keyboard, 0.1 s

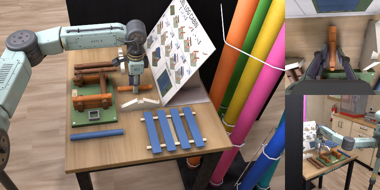R -5 747 758, 0 100 0, 14 0 -99, 30. Base. Camera 773, 2 73 69, 100 -3 0

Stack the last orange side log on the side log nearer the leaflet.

> f1
